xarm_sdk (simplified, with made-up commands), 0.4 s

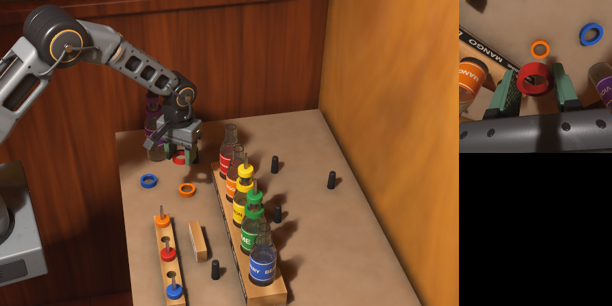R 545 124 149, 0 0 -100, -67 74 0, 42. Base. Camera 185 -1098 1178, 29 72 -63, 93 -37 0
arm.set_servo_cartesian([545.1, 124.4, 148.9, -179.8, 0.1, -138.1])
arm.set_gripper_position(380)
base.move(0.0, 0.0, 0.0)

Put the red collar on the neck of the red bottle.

arm.set_servo_cartesian([619.1, 121.0, 222.0, -179.9, 0.0, -146.2])
arm.set_gripper_position(327)
